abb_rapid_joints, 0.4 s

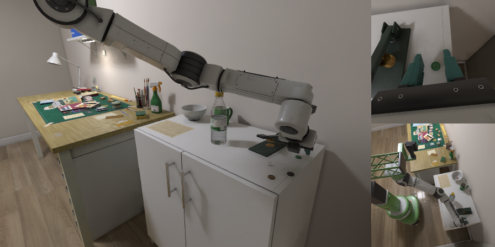R joints 14 59 79 55 -11 -76 90, 901 -376 36, 72 14 -68, 19 -98 0, 40. Torso joints 494. Camera 208 -642 370, 57 75 -34, 79 -62 -4
MoveAbsJ [13.7,59.2,79.4,54.7,-11.0,-75.6,90.4], vmax, fine, tool0;
g_MoveTo 40.2;
Set_torso [494.0];

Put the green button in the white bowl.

MoveAbsJ [15.7,58.3,78.8,50.9,-10.1,-73.2,89.8], vmax, fine, tool0;
